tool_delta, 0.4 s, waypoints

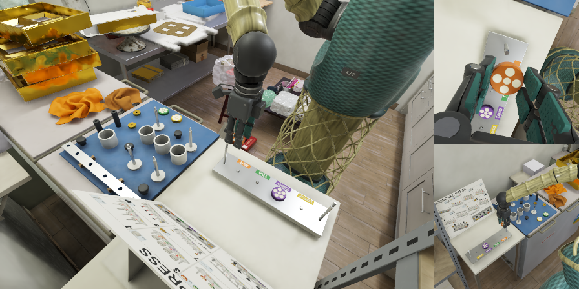R 88 406 432, 0 100 2, 58 -1 82, 40. Camera 567, 5 72 69, 100 -7 0

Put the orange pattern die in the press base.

R472490585500499500491
